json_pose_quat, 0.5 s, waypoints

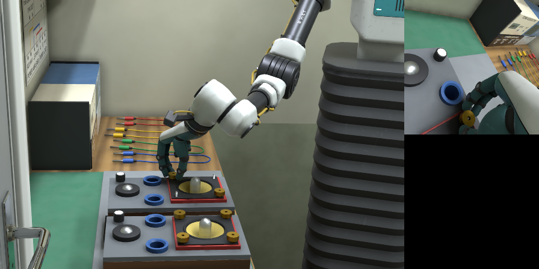R 473 -455 131, 0 0 -100, -55 -83 0, 19, tips 14 29 124, 24 62 125, 6 62 125, -10 42 56, -22 41 51. Base. Camera 1743 -95 697, -92 -21 -34, -24 97 4
{"arm": {"position": [0.473, -0.455, 0.131], "rotation": [0.000, 0.958, -0.288, 0.002], "gripper": 0.019, "thumb": [0.014, 0.029, 0.124], "index": [0.024, 0.062, 0.125], "middle": [0.006, 0.062, 0.125], "ring": [-0.010, 0.042, 0.056], "little": [-0.022, 0.041, 0.051]}, "base": [0.000, 0.000, 0.000]}

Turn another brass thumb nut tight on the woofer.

{"arm": {"position": [0.472, -0.454, 0.132], "rotation": [0.002, 0.992, -0.127, 0.000], "gripper": 0.000, "thumb": [0.016, 0.048, 0.119], "index": [0.023, 0.053, 0.123], "middle": [0.006, 0.055, 0.122], "ring": [-0.010, 0.041, 0.060], "little": [-0.021, 0.040, 0.055]}}
